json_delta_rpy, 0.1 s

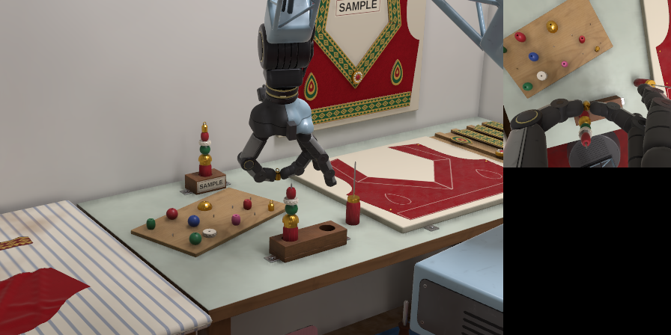R 805 -163 133, 18 -14 -97, -39 -92 6, 8, tips 0 -18 157, 30 96 175, 0 14 160, -30 97 175. Camera -307 873 696, 71 -62 -34, -66 -76 0

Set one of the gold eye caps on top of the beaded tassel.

{"arm": {"position": {"x": -16.7, "y": 6.4, "z": 9.8}, "rotation": {"roll": -0.2, "pitch": -0.1, "yaw": 0.8}, "grip": 0.00, "thumb": {"thumb_x": 0.0, "thumb_y": 1.0, "thumb_z": -0.5}, "middle": {"middle_x": 0.0, "middle_y": -1.1, "middle_z": -0.7}}}
